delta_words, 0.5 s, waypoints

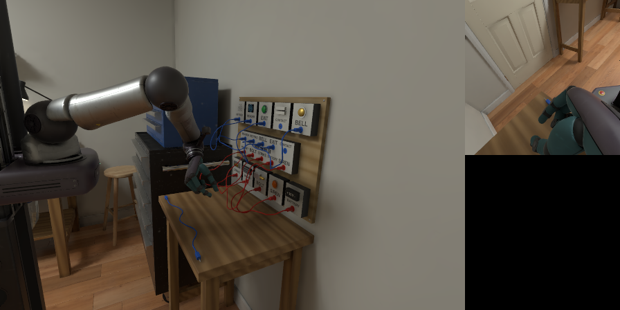R -59 295 727, 69 69 -25, -51 21 -83, 11, tips 15 28 124, 15 65 125, 6 44 74, -10 40 66, -21 39 60. Base. Camera 456, 1 23 97, 100 -4 0

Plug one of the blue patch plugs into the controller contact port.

R left 26 down 125 near 97 tipnear 9 cw 31 tipleft 9 open 1t500501500i499500500m500500500r500500500l501500499 B500500500
